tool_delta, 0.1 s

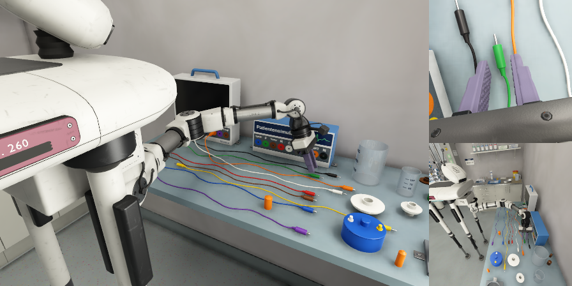R 340 494 853, 33 92 -22, -55 0 -84, 24. Base. Camera 535, -1 42 91, 100 2 0

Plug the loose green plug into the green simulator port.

R500499508 B500500500
